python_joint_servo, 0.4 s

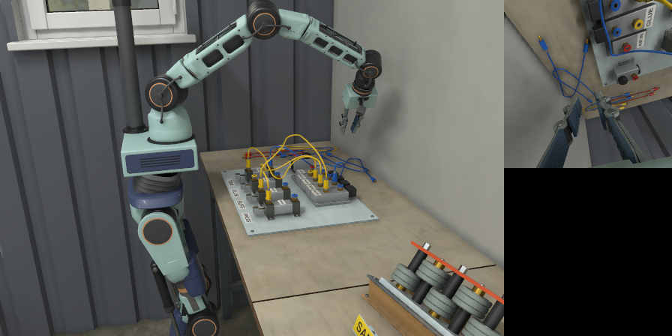R joints 23 51 20 71 21 66 75, 639 36 1043, 3 56 -83, -100 6 1, 28. Torso joints 438. Base. Camera -4 -1430 1454, 19 92 -33, 98 -21 -3
arm.servo_j([0.398, 0.889, 0.349, 1.239, 0.358, 1.145, 1.305])
arm.gripper.move(0.028)
torso.move(0.438)
base.move(0.000, 0.000, 0.000)

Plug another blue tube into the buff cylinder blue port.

arm.servo_j([0.095, 0.768, 0.081, 1.445, 0.190, 0.879, 1.789])
